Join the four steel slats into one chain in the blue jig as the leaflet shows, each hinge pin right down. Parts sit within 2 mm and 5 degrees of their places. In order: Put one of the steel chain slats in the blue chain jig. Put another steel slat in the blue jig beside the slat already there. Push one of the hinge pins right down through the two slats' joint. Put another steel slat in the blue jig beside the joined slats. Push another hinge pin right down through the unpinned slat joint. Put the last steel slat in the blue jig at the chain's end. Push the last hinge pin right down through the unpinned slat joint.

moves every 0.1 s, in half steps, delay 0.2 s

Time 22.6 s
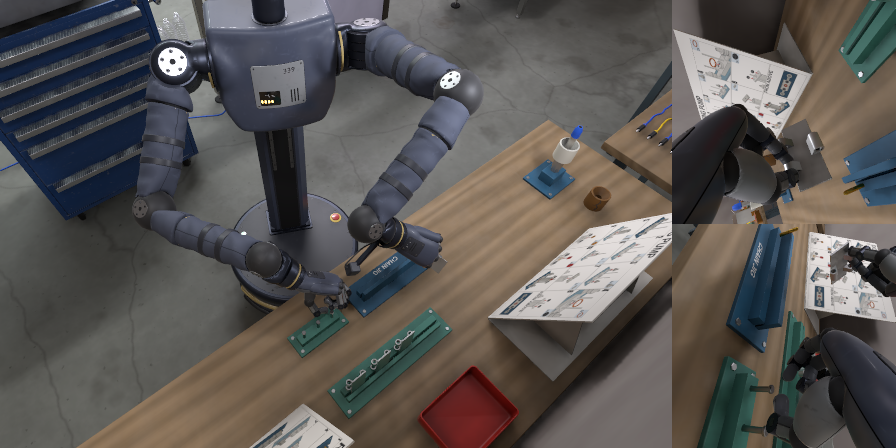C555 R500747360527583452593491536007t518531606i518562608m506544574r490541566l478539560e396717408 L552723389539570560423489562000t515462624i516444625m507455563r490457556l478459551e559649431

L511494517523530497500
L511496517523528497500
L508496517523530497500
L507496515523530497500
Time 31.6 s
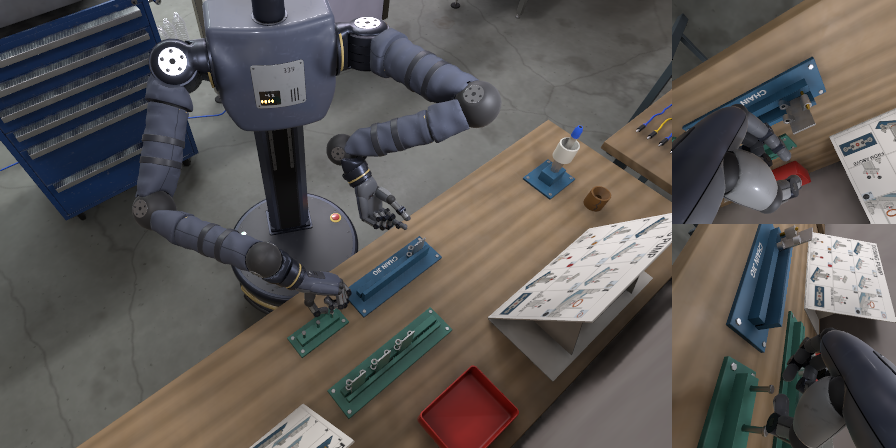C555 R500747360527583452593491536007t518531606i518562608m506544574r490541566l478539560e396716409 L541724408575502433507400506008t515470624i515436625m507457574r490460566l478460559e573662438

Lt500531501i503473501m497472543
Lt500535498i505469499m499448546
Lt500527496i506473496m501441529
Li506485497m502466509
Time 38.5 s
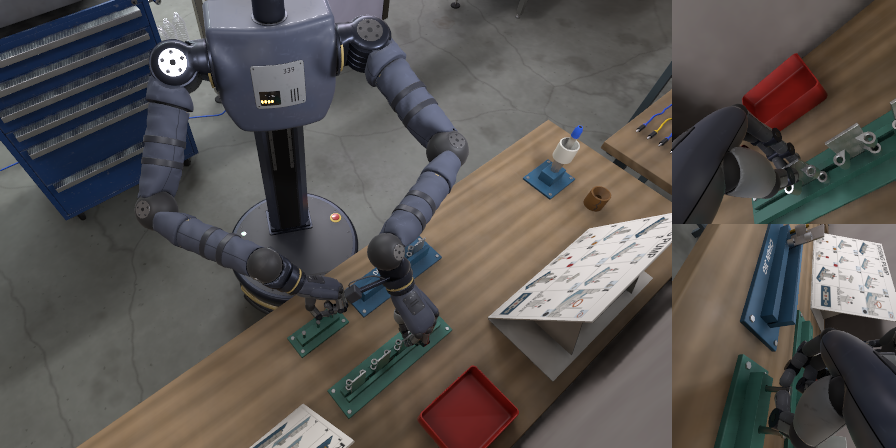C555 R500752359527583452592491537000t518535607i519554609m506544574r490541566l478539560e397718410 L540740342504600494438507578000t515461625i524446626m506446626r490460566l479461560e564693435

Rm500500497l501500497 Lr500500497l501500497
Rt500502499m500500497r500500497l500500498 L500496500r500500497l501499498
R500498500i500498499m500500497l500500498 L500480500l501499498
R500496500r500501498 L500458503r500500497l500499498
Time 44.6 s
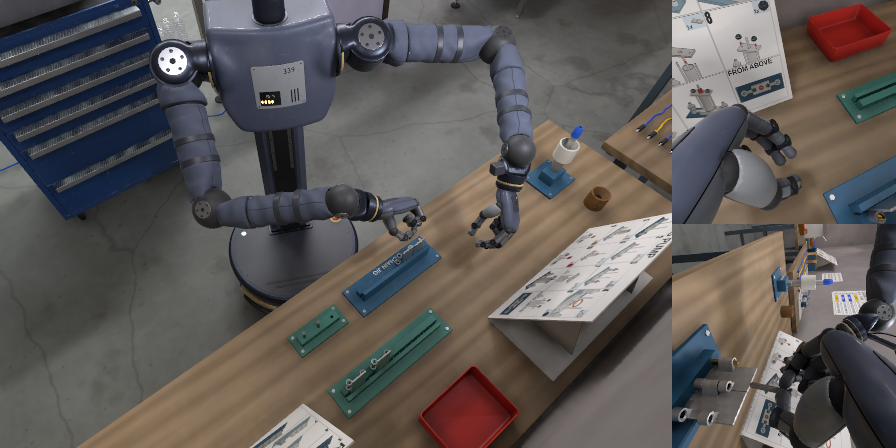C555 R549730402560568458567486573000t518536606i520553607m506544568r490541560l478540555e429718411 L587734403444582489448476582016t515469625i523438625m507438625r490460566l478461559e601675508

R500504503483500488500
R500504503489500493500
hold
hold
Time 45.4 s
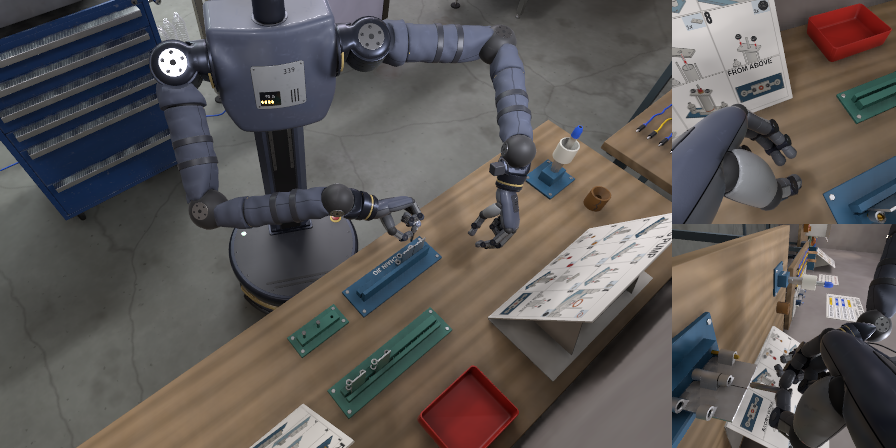C555 R549730402565556449566491575000t518536606i520553607m506544568r490541560l478540555e426721413 L587734403444582489448476582016t515469625i523438625m507438625r490460566l478461559e601675508

R502524499
R500518500500500500500
R500514500
R498514501 L500500500
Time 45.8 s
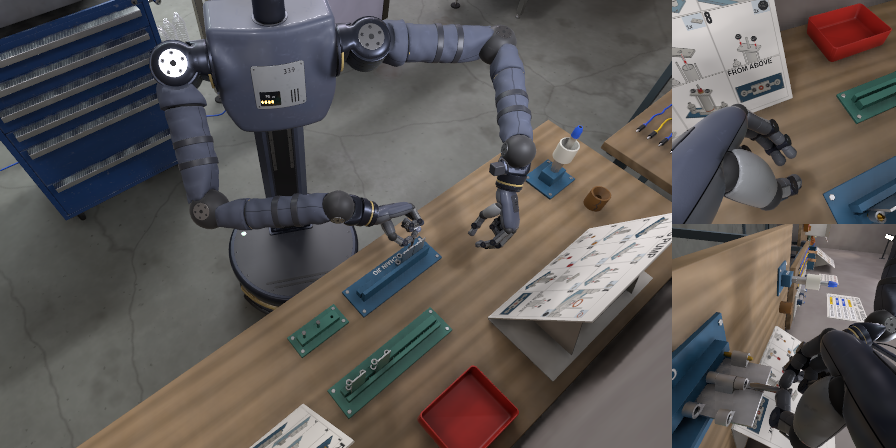C555 R550736402566556449566490575000t518536606i520553607m506544568r490541560l478540555e426723414 L587734403444582489448476582016t515469625i523438625m507438625r490460566l478461559e601675508

R498512501
R500506500
R500502500
hold
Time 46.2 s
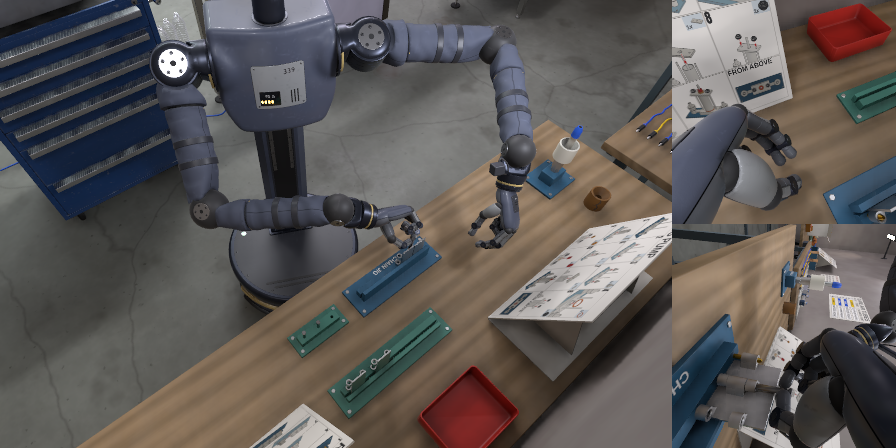C555 R550738402566556449566490575000t518536606i520553607m506544568r490541560l478540555e426724415 L587734403444582489448476582016t515469625i523438625m507438625r490460566l478461559e601675508

hold
R500506500 L485498484502500496500
R500514500 L470496465501498492500
R499520498t501502499i500498499 L451496444502498486500
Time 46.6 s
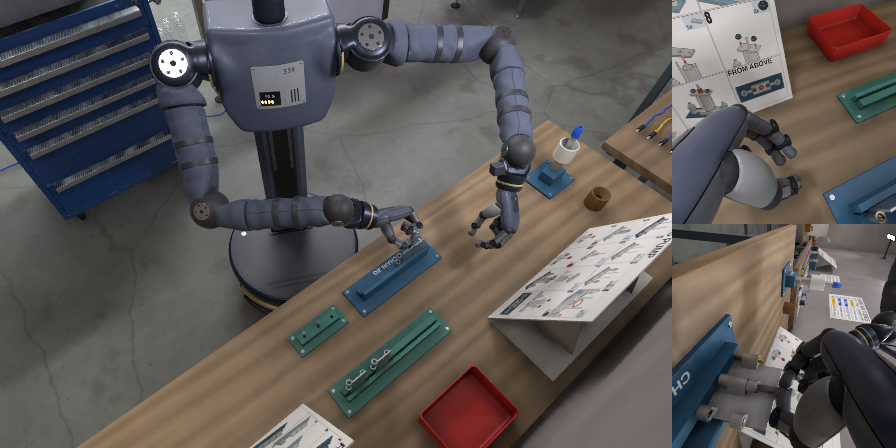C555 R550739402566556449566490575000t518536606i520553607m506544568r490541560l478540555e426724415 L587735403445583489448476582016t515469625i523438625m507438625r490460566l478461559e601675508

R497520500i500499500 L440494430502498483500
R497516500t500501500 L435494424504498482500e492532412
R500510500t500499500i500501500 L435494424502498480500e486526404
Rt499497500i500502499 L435494424502498480500
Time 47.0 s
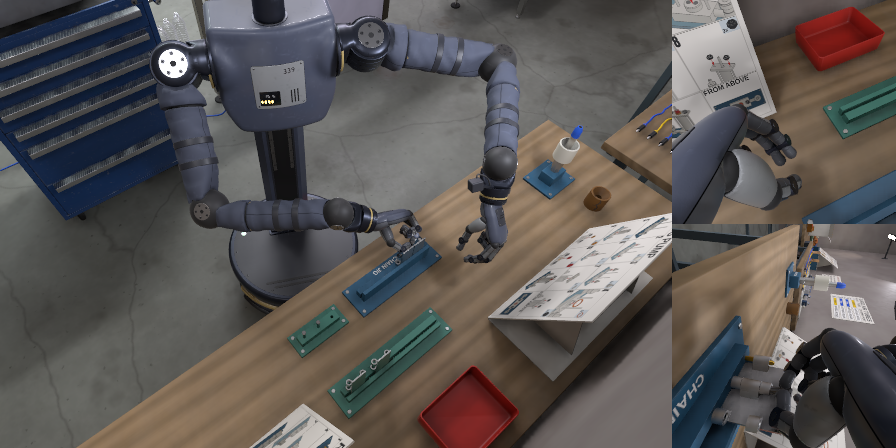C555 R549743402566556449566490575000t518536606i519553608m506544568r490541560l478540555e425725416 L576734390454588490445480581016t515469625i523438625m507438625r490460566l478461559e601680497

Rt500496500i500504499 L434496425502498480500
R500496500t500495500i500505500 L434496425502498480500
R497492500t500495501i499508501m500500503r500500502l500500502 L434494425502500480500
R486470495t500498501m500500504l500499503 L435494424501500482500
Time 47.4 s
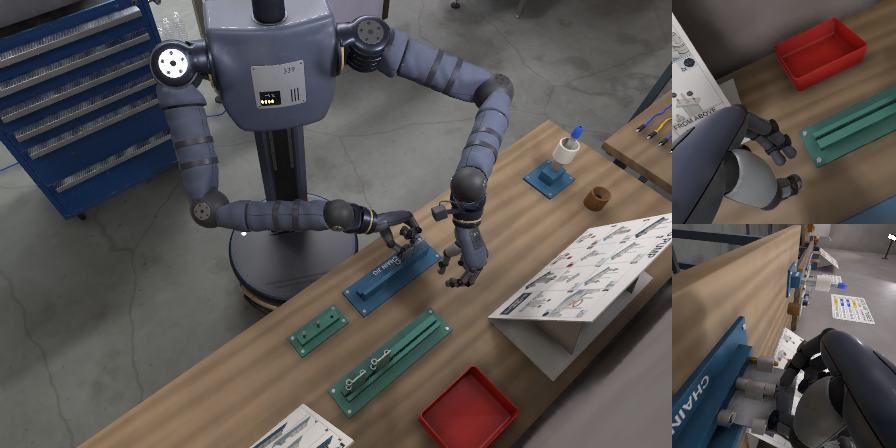C555 R550743402566556449566490575002t518533606i519555607m506544568r490541560l478540555e425725416 L562733374467594491441487580016t515469625i523438625m507438625r490460566l478461559e596686476

R470454488501502502500t500501500m500500505 L435496424501498482500
R449464464506510505500i499501500r500500502l501499502 L434496425502498480500e435496404
R430486440512516509500 L434494425502498480500e427490407
R420498430513518510500m500500501r500500502l501500501 L434494425502498480500e420490413
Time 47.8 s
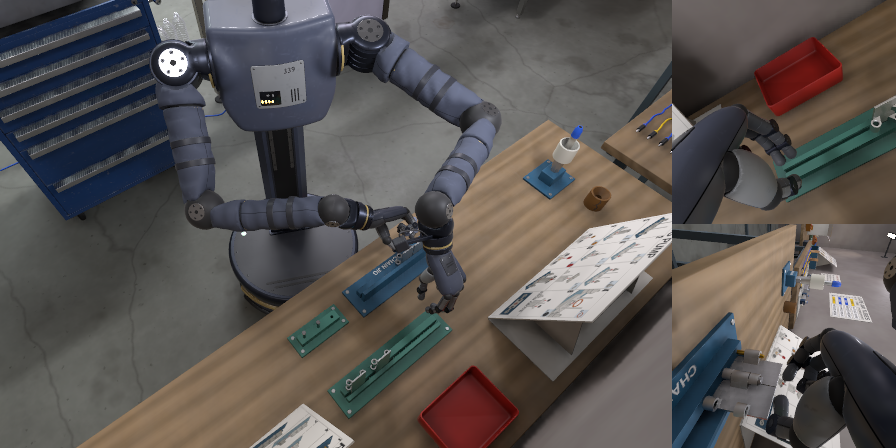C555 R545737400565557449567490574007t518531607i518562608m506544573r490541562l478539558e423723414 L549732358480598493439493579016t515469625i523438625m507438625r490460566l478461559e585689455

R421502428513518510500r500500502l500500501 L434496425502498480500e410488418
R421504428513518510500 L435498426501498482500e404484423
R421506428514518512500r500499501 L440500430501498482500
R421506428514518512500r500499501 L454510447502500486500
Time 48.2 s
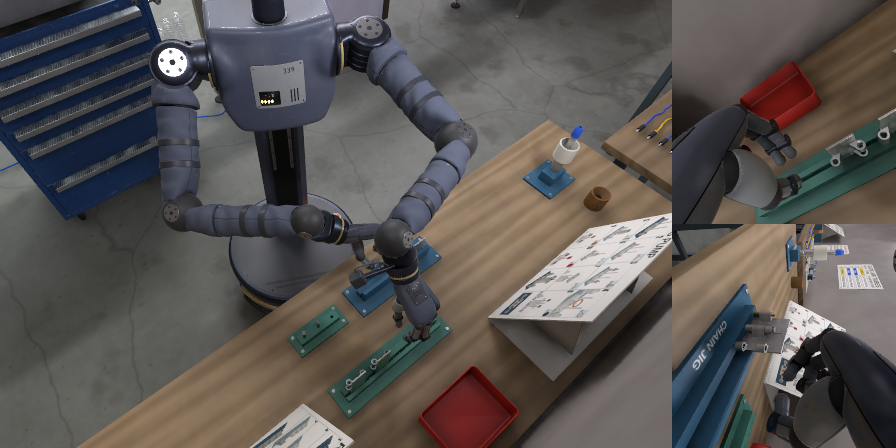C555 R528737385553566447577489563006t518532606i518562608m506543574r490541565l479539559e411721411 L535731342495600495438501578016t515469625i523438625m507438625r490460566l478461559e567687435

R421506425513518510500 L471520467501500492500
R422506426513518510500 L489516486
R423504428513518510500 L498506497
R425508429513518510500
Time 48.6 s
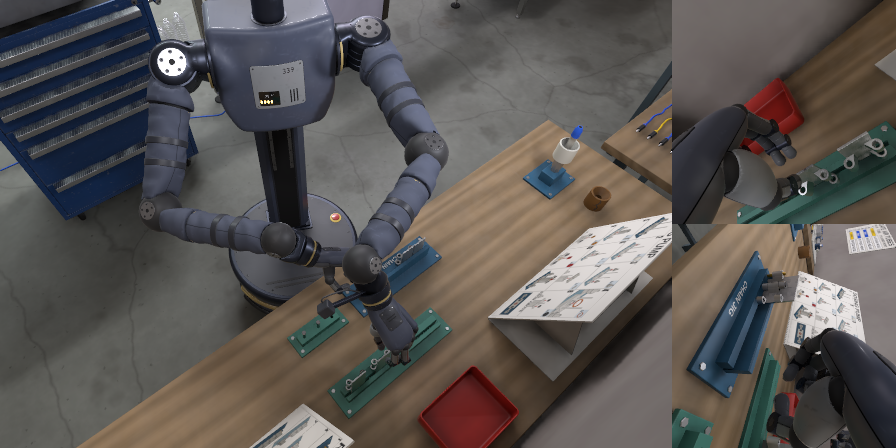C555 R510739369541575448585489551006t518532606i518562608m506543574r490540566l479539560e400717409 L527734332503600496438505578016t515469625i523438625m507438625r490460566l478461559e549685425

R430516436513516510500
R452532454509512508500 L500500500
R475540474
R492530493501502502500
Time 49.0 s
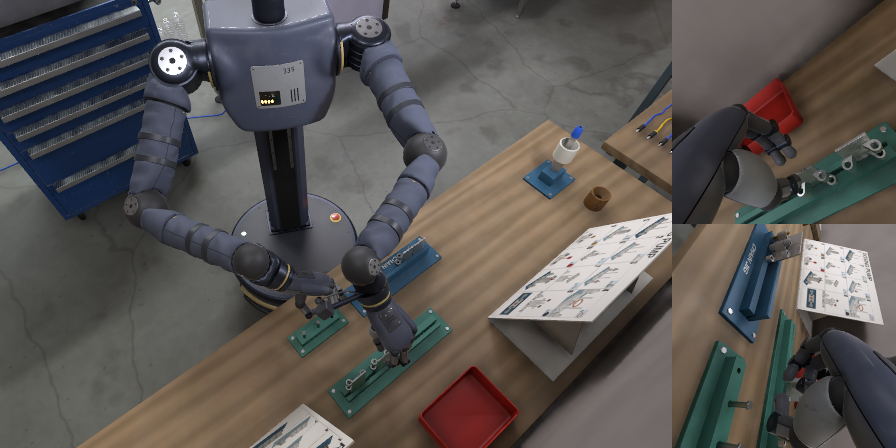C555 R494742355529583452592491539006t518532606i518562608m506543574r490540566l479539560e393714407 L527734332503600496438505578016t515469625i523438625m507438625r490460566l478461559e549685425

hold
hold
L500500500499500498500
hold
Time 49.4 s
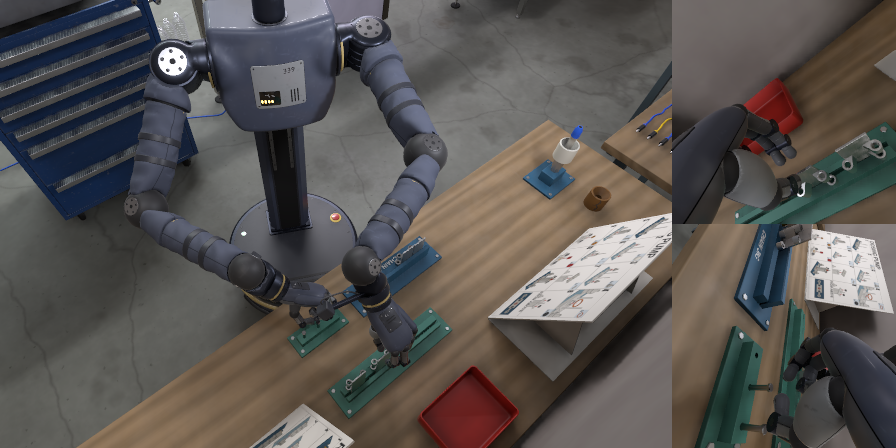C555 R492747353527584452592491537006t518532606i518562608m506543574r490540566l479539560e392715408 L527734331503600496438505578016t515469625i523438625m507438625r490460566l478461559e549686425

hold
R500512500 L498514501
R500522500 L498526501t500494499i500503500m500504500
R500526500 L498528501m500505500
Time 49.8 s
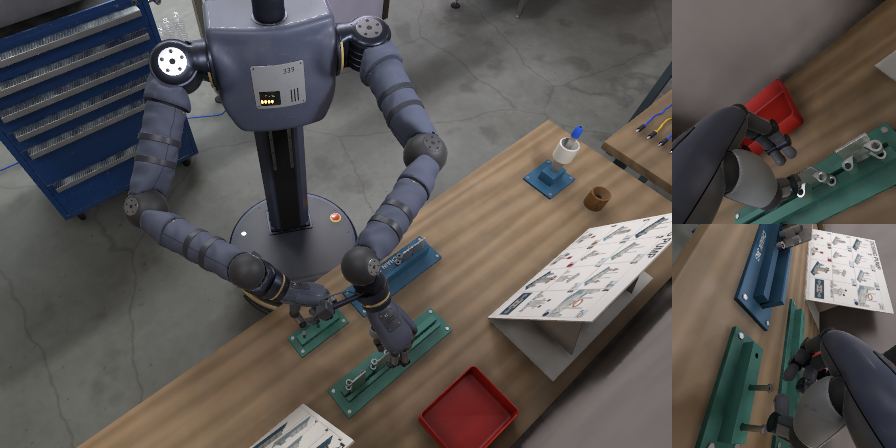C555 R492747353527583452592491537006t518532606i518562608m506543574r490540566l479539560e392715408 L527734331504600495438506578016t515469625i523438625m507438625r490460566l478461559e549686425

R500520500t500504500i501496500 L500522500t500494499i500504500m500505500
R500512500t500505500i501495500 L500514500499500498500t500496500i500504500m500505500
R500506500 L500508500i500504500m500505500
Ri500495500 L498504501t500497500i500504500m500505500
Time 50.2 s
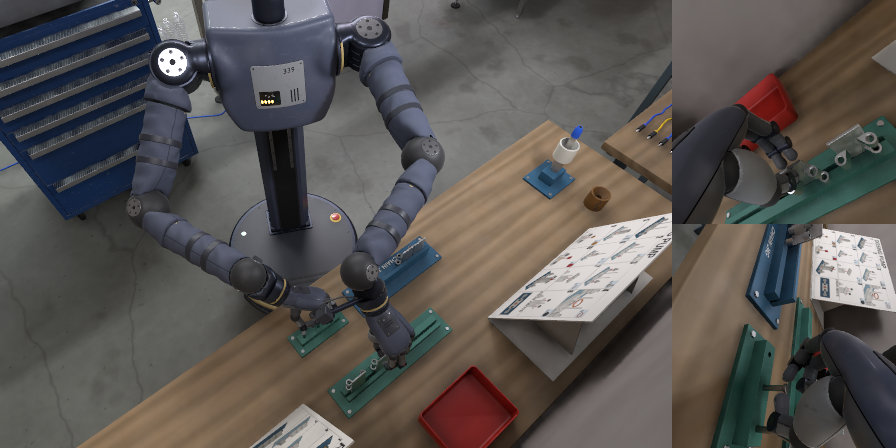C555 R492752353527584452592491537004t518533606i518561608m506544574r490540566l479539560e393716409 L526740331504600495438506578006t515463624i523441625m507443625r490460566l478461559e548688425

Rt500498500i500499500 Lt500498500i500504500m500502500
Rt500499499i500498498m500500499r500500499l500500499 Lt500501500i500504500m500500499
Rm500500497r500500497l500500498 Lt500499500m499502499
Rt500502499i500497499l501500497 Lt501491497i499502499m499506498r500500499
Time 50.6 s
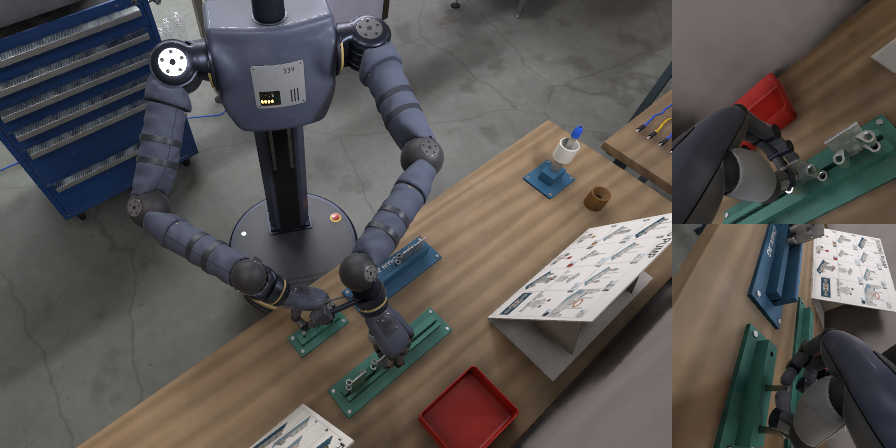C555 R492752353527583452592491537000t518535606i519557608m506544574r490540566l479539559e393717409 L526741332505600495438507578001t515462625i524446625m507446626r490460566l478461559e548689425

Rm500500497r500500497 Lt502482493i499505497m499509496r500500497l501500497
Rm500500497r500500497l501500498 L501496502t503477490i498508496m499511494
Rt500503499i500498499m500500497l500501498 L500478500t502479491r500500497
R500496500m500500497r499501498 L500454503t502480492r500500497l501500498
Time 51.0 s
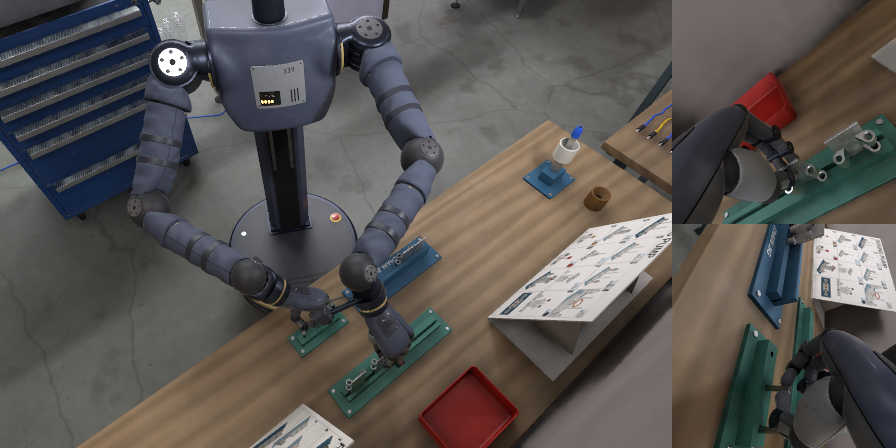C555 R492752353527583452592491537000t517535606i519555607m506544571r491540563l479539557e393717409 L526741332505600495438507578000t515460624i524447625m506447625r490460564l479461558e548689425

R498492501l500501499 L502440522l500500498
R500486503t500502500i500498500 L506440546r500500497l500500498
R501482502 L509462574r500500497l500500498e569488533
R501476502 L514488596e577498544
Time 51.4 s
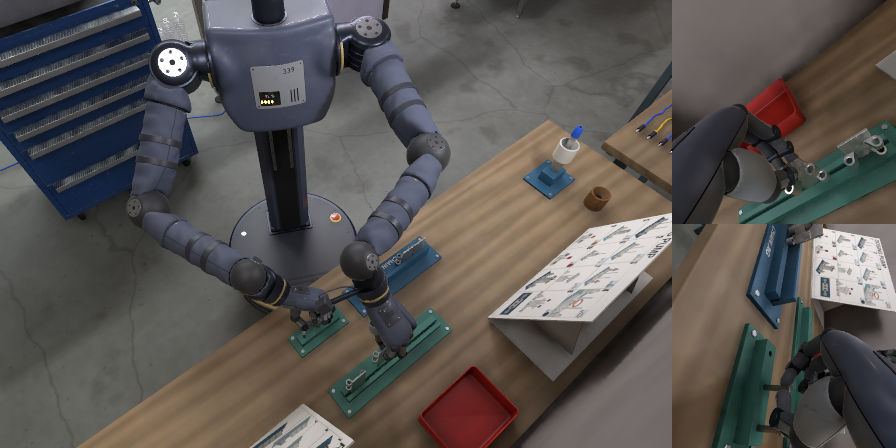C555 R492751353527584452592491537000t517536605i519555607m507544567r490541560l479540555e393717409 L527731334505600495438507578000t515460624i523447625m506448625r490460561l479461555e551686426

R500472500i500498499m500500501 L516500605r500499498l500499498e576506552
R500466500 L514502606e570506554
R498462501t501502499 L512502607
R498460501 L512502607504500502500r500499499l500499499
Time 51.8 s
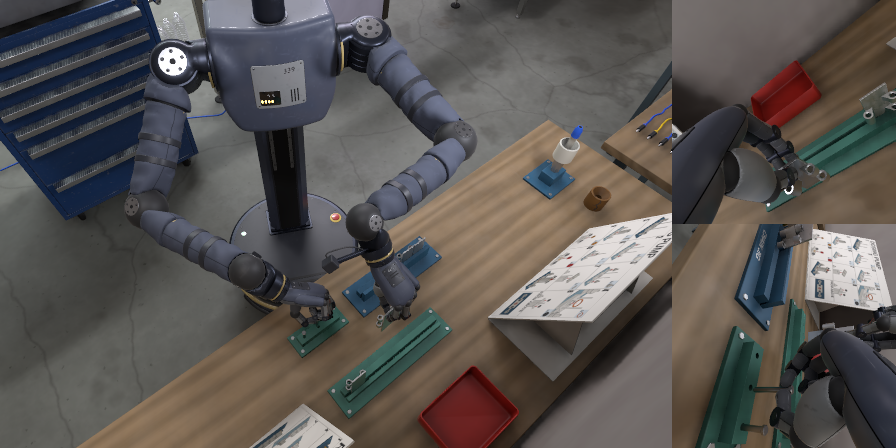C555 R492746353527584452592492537000t517536606i519554608m507544568r490541560l479540555e393715408 L530728354505600494438508578000t515460624i523447625m506448625r490460558l479460553e566685434

R500466500 L512502607
R501474502 L512502603
R501486502 L509502587r499499499l500499499
L508502565e527496535
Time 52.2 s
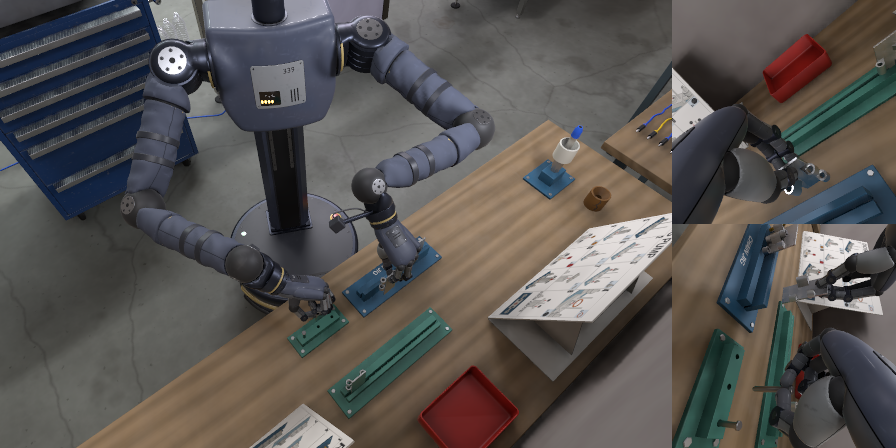C555 R492738353527583452592491537000t518537606i519554608m507544568r490541560l479540555e392712406 L533729377504600495438506578000t515460624i523447625m506448625r490459557l478459552e579687446

R499500498 L504502535
hold
Rt500501500 L498500501
hold
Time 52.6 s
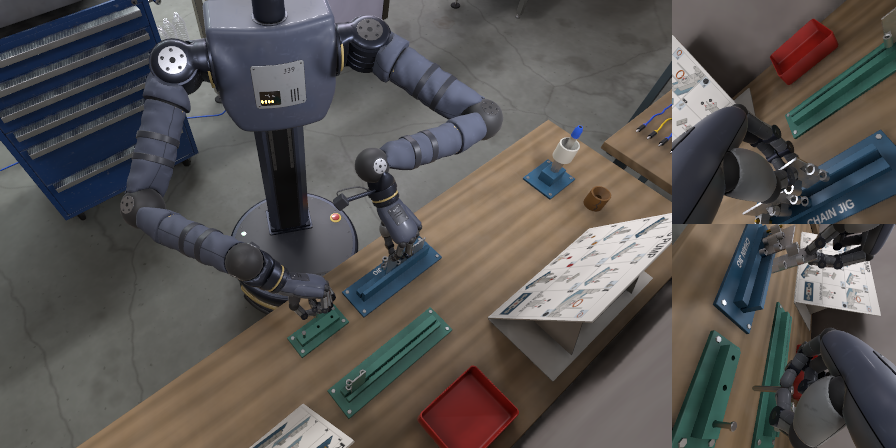C555 R492737353527584452592491537000t518537606i519554608m507544568r490541560l479540555e392711406 L534729389504600495438506578000t515460624i523447625m506448625r490458556l478458551e585687454

R500500500499502498500 L497500500500502500500
L497508500500508500500
R498500501500500500500 L497520500503512500500
Ri501498499 L502526499
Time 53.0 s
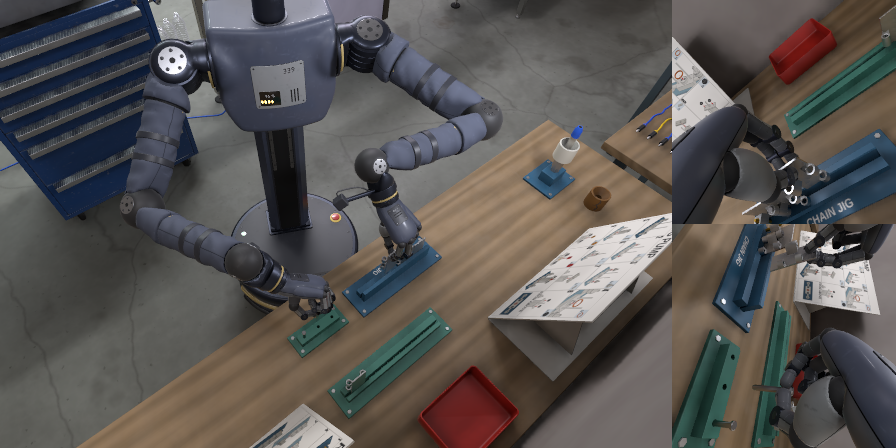C555 R492737353527583452593491537000t518537606i519554607m507544568r490541560l479540555e392711406 L534729388504600495439506579000t515460624i523447625m506448625r490458556l478458551e585687454

L504526499500502500500
L503528500
Rt500502499i500498499 L501530502t501481492r500499499
L500530503
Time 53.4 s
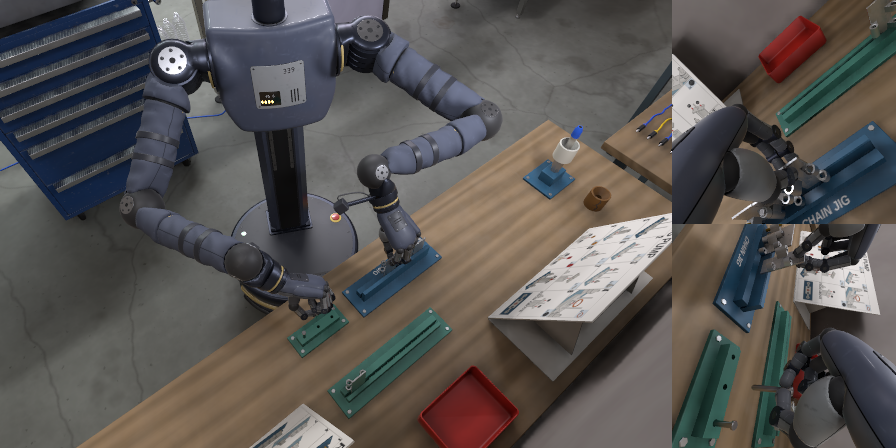C555 R492737353527583452593491537000t518537606i520554607m507544568r490541560l479540555e392711406 L534735388504600496443505582000t515460624i523447625m506448625r490458556l478458551e586689455

L500524503
L506512508
L511502511
L513498513
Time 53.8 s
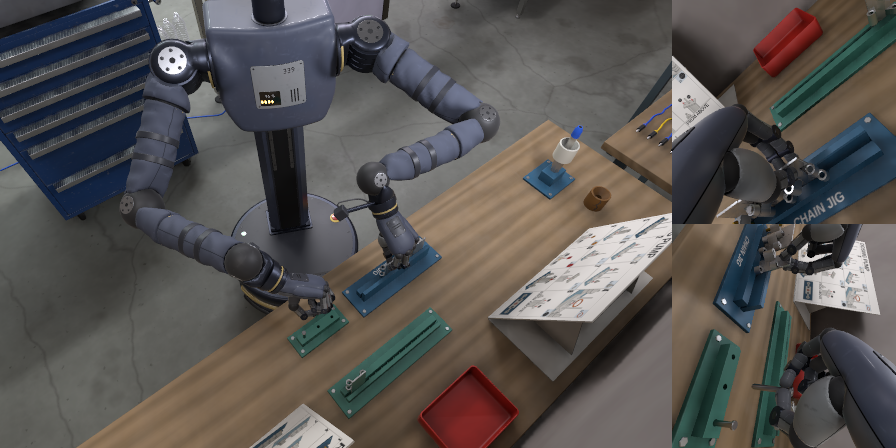C555 R492737353527583452593491537000t518537606i519554607m507544568r490541560l479540555e392711406 L534741389504600496443505582000t515460624i523447625m506448625r490457556l478458551e585692457

L510498510
L508500507
hold
L501498502
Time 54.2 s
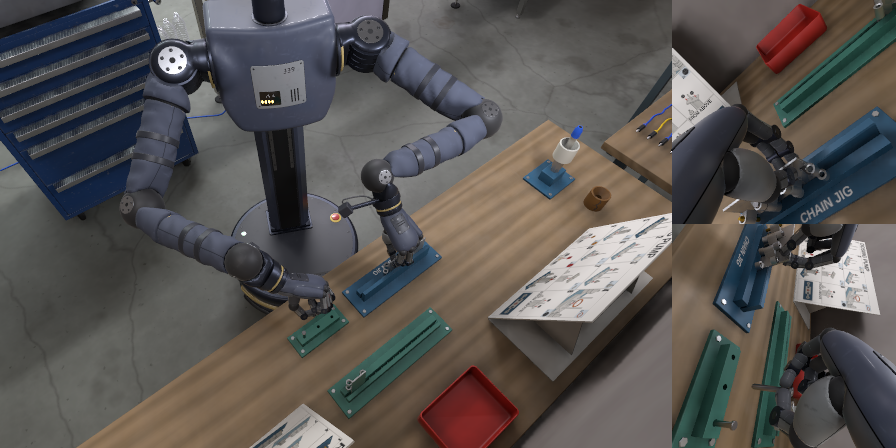C555 R492737353527583452593491537000t518537606i519554607m507544568r490541560l479540555e392711406 L537741391504600496443505582000t515460624i523447625m506448625r490457556l478458551e587692459

hold
hold
hold
R515494516498492497500 L500500500t500490496i499504498m500506497
R531490534494484495500 Lt501500500i500501500m500501500
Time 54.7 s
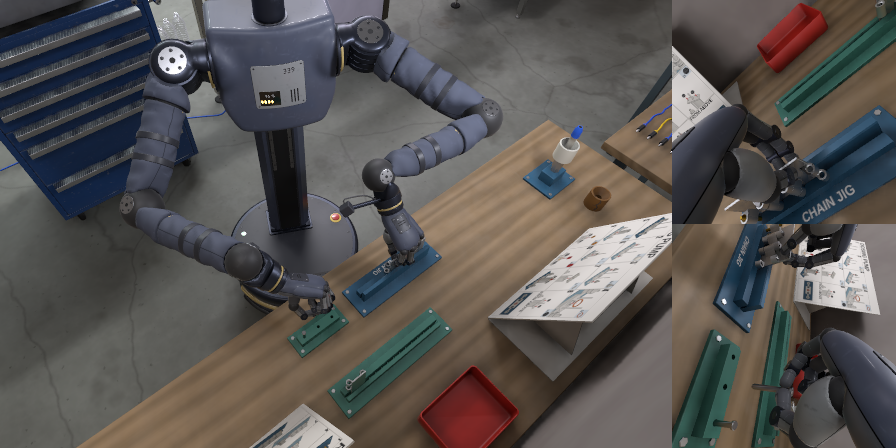C555 R492737353527583452593491537000t518537606i519554607m507544568r490541560l479540555e392711406 L537741391504600496443505582000t515460624i523447625m506448625r490457556l478458551e588692460

R549484550489478493500 Lt500501500i500498500m500498500
R562480563488472491500 L501492502t500502500i500497500m500497500
R566480568487468490500 L504470502500500503500t500503500i500496500m500496500e507480502
R569480568487468490500 L514450502499500506500t500506500i500494500m500492500r500501502l500501501
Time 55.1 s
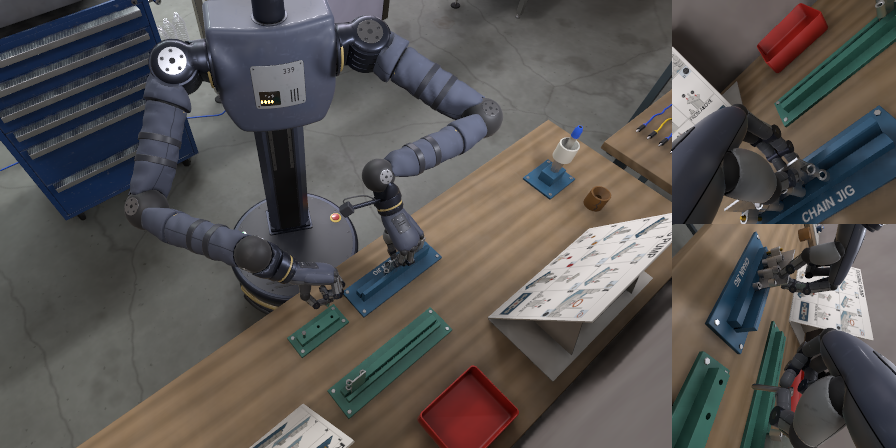C555 R500735361537579451587490549000t518537606i519554607m507544568r490541560l479540555e394713406 L537741391504600496443505582002t515462624i523445625m506446625r490457556l478458551e588692460

R569482568490472490500 L542460505498500517500r500502506l501503503
R571484569491476492500 L570482511498500530500i500496500r500501504l500502504
R577492569494482495500 L588496515497500535500r500502504l501502506
R580496567495486497500 L591502515496500536500r500501505
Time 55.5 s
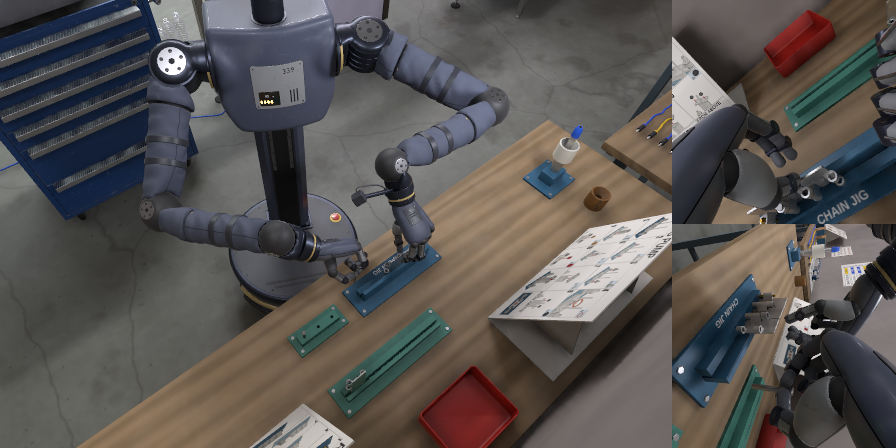C555 R515730375553572454573489567000t518537606i519554607m507544568r490541560l479540555e402715406 L543733392495600495442501582014t515468624i523439625m506439625r490459559l478460553e592687465

R578500564496492498500 L589506514496500536500l501500504
R575502561 L587506514496500536500r500499503
R563502552 L587504514496500536500r500500502l500500502
R547502537 L587506514494500535500
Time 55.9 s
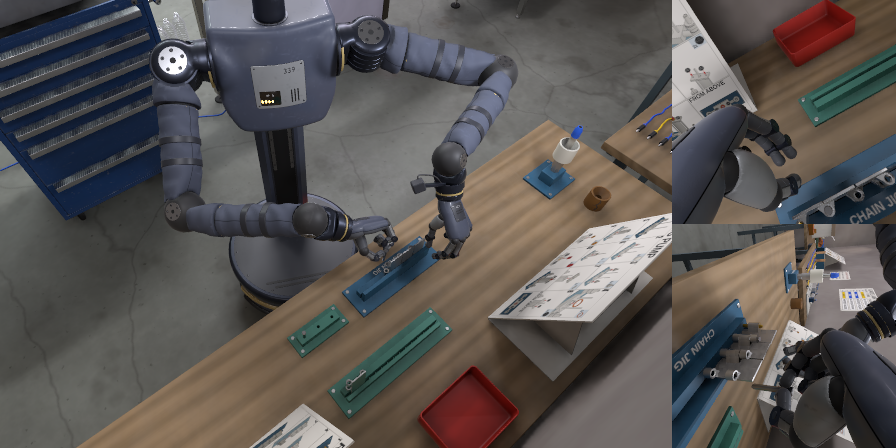C555 R533730390558569457567491574000t518537606i519554607m507544568r490541560l479540555e414716407 L561733395468595493444487582016t515468624i523438625m506438625r490460564l479461558e600682488

R523502520 L571504510495498529500r500500501
R506500505 L551504506496498521500
L525502503499500511500
hold
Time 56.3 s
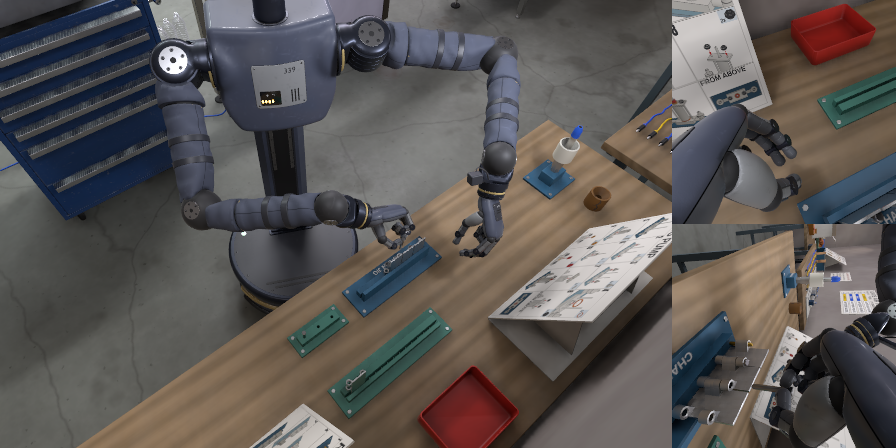C555 R542730396558569456567491574000t518537606i519554607m507544568r490541560l479540555e423716409 L577734397447584490448477582016t515468624i523438625m506438625r490460566l478461560e601678501

hold
hold
hold
hold
L499498498
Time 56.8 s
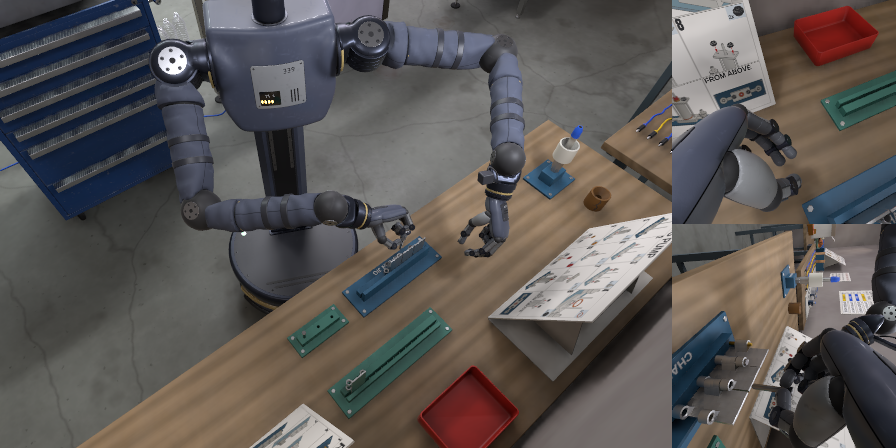C555 R541730396558569457567491574000t518537606i519554607m507544568r490541560l479540555e424716409 L579734397444582490449475582016t515468624i523438625m506438625r490460566l478461560e601677502

hold
hold
L498500501
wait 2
R500514500498500497500
R502526499495500494500
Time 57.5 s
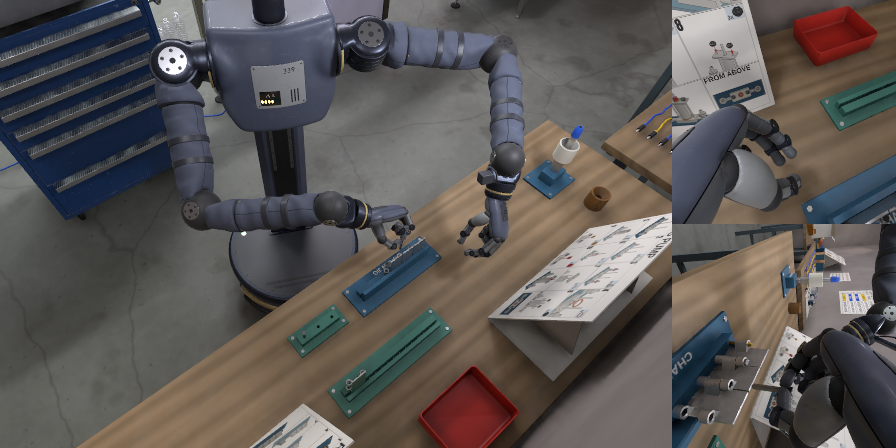C555 R541730396558569457567491574000t518537606i519554607m507544568r490541560l479540555e424716409 L579734397444582490449475582016t515468624i523438625m506438625r490460566l478461560e601677502

R499530498
R499524498
R500520500
R500514500
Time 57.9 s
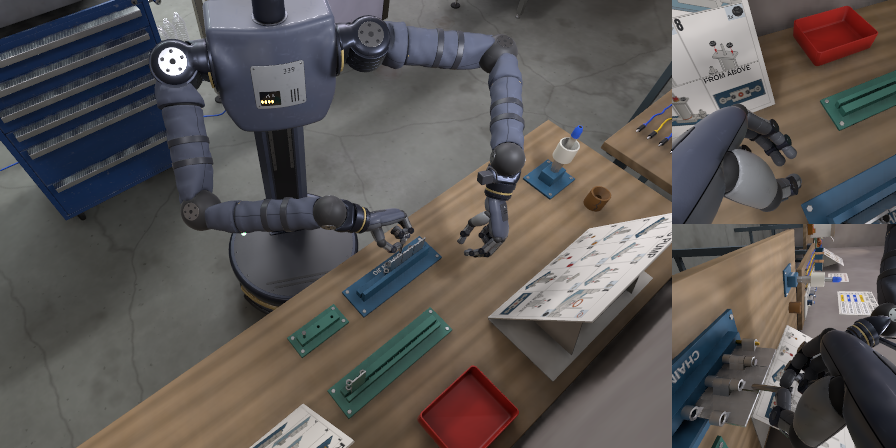C555 R542734396560567455566490574000t518537606i519554607m507544568r490541560l479540555e422719411 L579734397444582490449475582016t515468624i523438625m506438625r490460566l478461560e601677502

R500512500
R500512500
hold
hold
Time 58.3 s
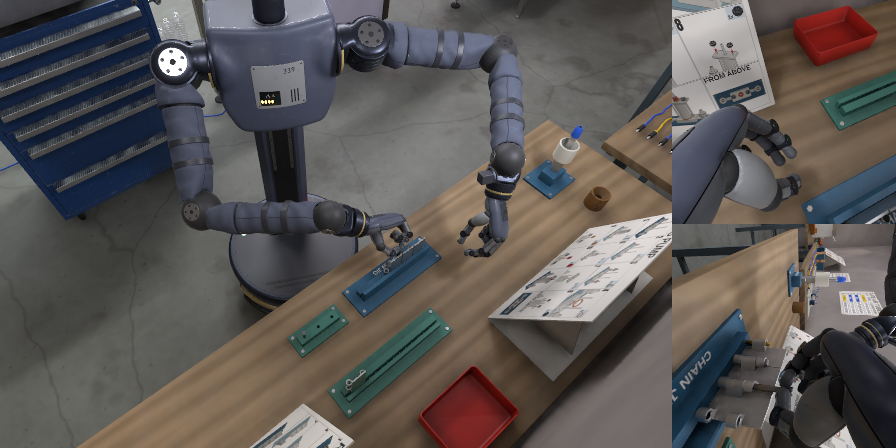C555 R542738396560566455567490574000t518537606i519554607m507544568r490541560l479540555e422720412 L579734397444582490449475582016t515468624i523438625m506438625r490460566l478461560e601677502

R498500501
hold
R500502500 L498500497
R500506500 L484498482499500496500
